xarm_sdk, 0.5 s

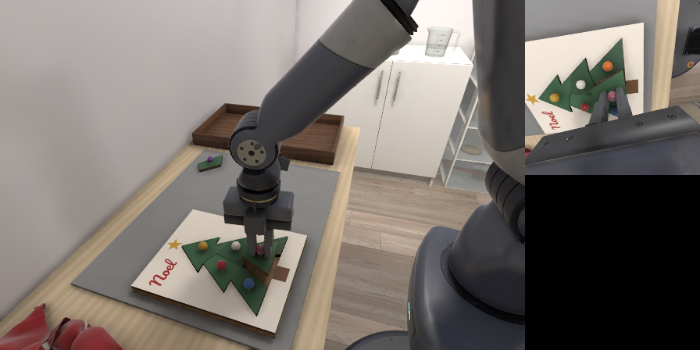R 438 87 71, 0 0 -100, -97 -24 0, 17. Base. Camera 258 456 511, 35 -75 -56, -91 -41 -2
arm.set_servo_cartesian([438.3, 87.3, 71.3, -179.8, -0.2, -76.3])
arm.set_gripper_position(128)
base.move(0.0, 0.0, 0.0)

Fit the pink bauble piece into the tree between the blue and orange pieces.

arm.set_servo_cartesian([435.9, 90.8, 59.7, -179.6, 0.2, -80.0])
arm.set_gripper_position(98)
base.move(-0.1, 0.1, 0.0)
